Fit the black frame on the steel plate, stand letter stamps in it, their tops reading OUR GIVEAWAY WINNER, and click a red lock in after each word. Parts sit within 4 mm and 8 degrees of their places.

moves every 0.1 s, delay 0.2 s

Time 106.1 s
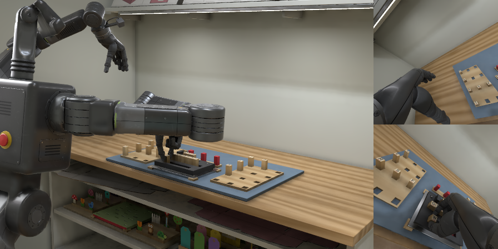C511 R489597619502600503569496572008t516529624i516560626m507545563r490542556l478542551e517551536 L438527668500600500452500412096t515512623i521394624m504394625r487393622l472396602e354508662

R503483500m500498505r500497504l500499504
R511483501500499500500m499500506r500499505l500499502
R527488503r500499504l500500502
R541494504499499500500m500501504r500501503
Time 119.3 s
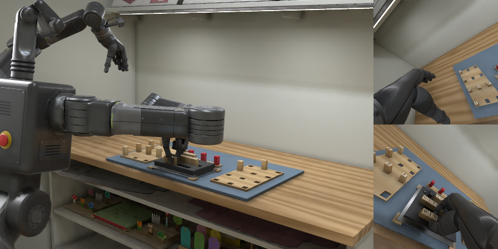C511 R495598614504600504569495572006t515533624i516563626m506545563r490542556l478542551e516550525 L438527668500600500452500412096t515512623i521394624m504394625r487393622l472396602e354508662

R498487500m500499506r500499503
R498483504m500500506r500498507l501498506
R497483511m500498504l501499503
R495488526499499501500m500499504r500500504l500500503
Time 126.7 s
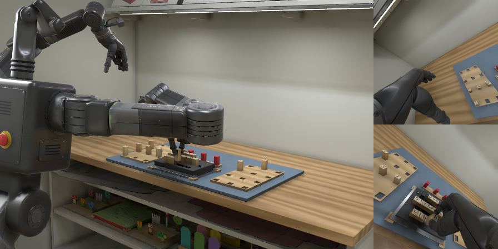C511 R499591611500600501568499573003t516533624i516557625m507545563r489543556l478542551e515549521 L438527668500600500452500412096t515512623i521394624m504394625r487393622l472396602e353508662

R498511501
R498508500
hold
hold
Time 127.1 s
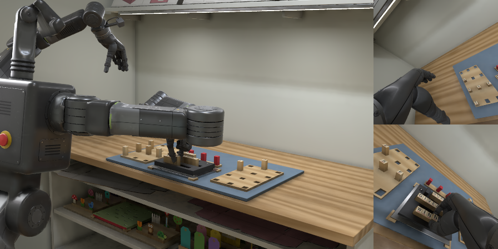C511 R498597612500600501569499573004t516533624i516558626m507545563r489543556l478542551e515550521 L438527668500600500452500412096t515512623i521394624m504394625r487393622l472396602e353508662

Rt500511496
hold
hold
R499499500
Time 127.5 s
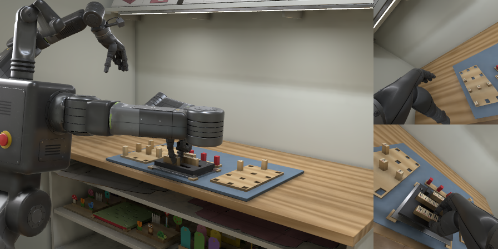C511 R498598612500600501569499573004t515532624i516558626m507545563r489543556l478542551e515551521 L438527668500600500452500412096t515512623i521394624m504394625r487393622l472396602e353508662

Rt501506498i501494498
R499498500t501500500i500500501
Rt500499500i500501500
Rt500498500i500501499
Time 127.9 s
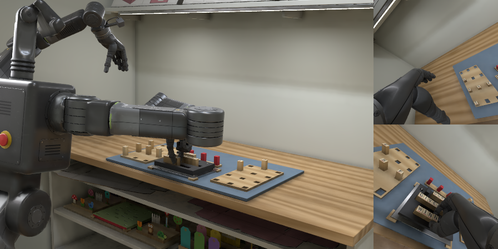C511 R498598612500600501569499573005t515532624i516558626m507545563r489543556l478542551e515551521 L438527668500600500452500412096t515512623i521394624m504394625r487393622l472396602e353508662

R498498499t500498500i500502499
Rt500498500i499503500
R498494498t500494500i499508500m500499504r500498504l500499503
R498489498t500496500r500499504
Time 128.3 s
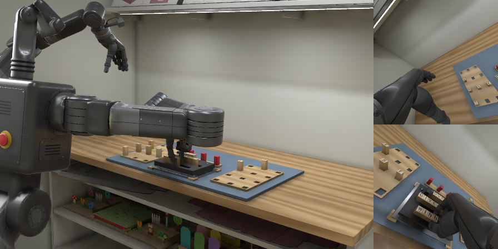C511 R498598612500600501569499573008t515529624i516561625m507545562r489543556l478542551e515551521 L438527668500600500452500412096t515512623i521394624m504394625r487393622l472396602e353508662

R497485501m499499507r500498507l501498506
R496483507500499500500m499500505r500500504l501499503e502493509
R492485519r500501503
R486490533499499500500m500500502r500500502l500500502
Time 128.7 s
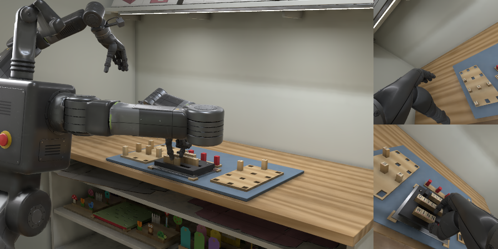C511 R497594612500600502569499573016t515525624i515568625m506543569r490541562l478540556e515550521 L438526668500600500452500412096t515512623i521394624m504394625r487393622l472396602e353508662

R481496545m500500502r500500502
R479499552500499500500m500500502
R479500553m500500502r500499501l501500502
R478500553500499499500m500500502e491498560
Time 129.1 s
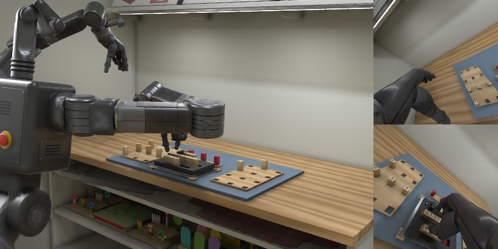C511 R492591626500600500568500574016t515525624i515569626m506543571r490541564l478539558e517548537 L438527668500600500452500412096t515512623i521394624m504394625r487393622l472396602e353508662

R478500552500499499500r500499501e487497557
R478500553m500501502e483499554
R478501553501499500500e480501551
R478500553e476501550
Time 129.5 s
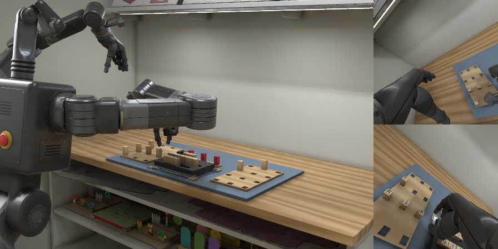C511 R484591648500600500567500575016t515525624i515569626m506543573r490540566l479539560e514548562 L438527668500600500452500412096t515512623i521394624m504394625r487393622l472396602e354508662

R479500553501499500500e474501546
R479500553500499500500e470500545
R482503546
R486507534501499499500
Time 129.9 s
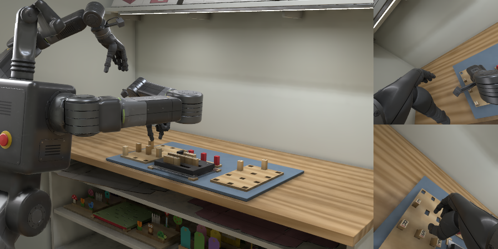C511 R476592671500600500566500575016t515525624i515569626m506544574r490540566l479539560e505548583 L438526668500600500452500412096t515512623i521394624m504394625r487393622l472396602e354508662

R492508520
R497505508501499500500
R500500501
hold
